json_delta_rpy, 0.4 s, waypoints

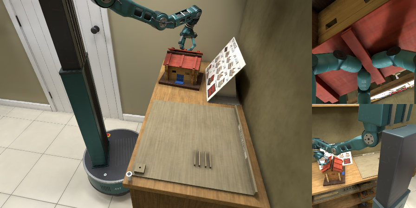R 549 178 193, -22 -45 -87, 8 -89 44, 14, tips 0 -13 133, 18 10 137, -11 6 134. Base. Camera 170 -996 704, 12 77 -62, 99 -16 0

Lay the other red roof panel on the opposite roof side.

{"arm": {"position": {"x": 0.6, "y": -1.5, "z": -1.1}, "rotation": {"roll": 0.2, "pitch": -0.3, "yaw": -0.2}, "grip": 0.00, "thumb": {"thumb_x": 0.0, "thumb_y": 3.9, "thumb_z": -3.0}, "index": {"index_x": -16.0, "index_y": -8.8, "index_z": -11.0}, "middle": {"middle_x": 9.0, "middle_y": -5.0, "middle_z": -8.0}}, "base": {"forward": -0.1, "left": 0.0, "turn_left": 0.0}}
